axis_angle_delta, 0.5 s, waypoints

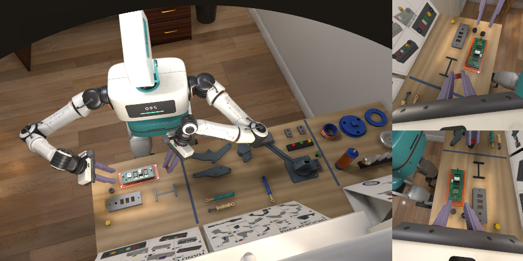R 348 -209 852, -3 50 -87, 100 7 0, 39. L 354 37 875, 27 -42 -87, -84 -54 0, 21. Base. Camera 877 108 2062, -50 5 -86, 13 99 -2

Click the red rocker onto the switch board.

right position: 0.0 0.0 0.0; rotation: 0.19 -0.74 0.65 0.1
left position: -2.4 -8.7 -1.8; rotation: -0.01 -0.01 -1.00 20.8; gripper: 0.0
base: 0.0 0.0 0.0
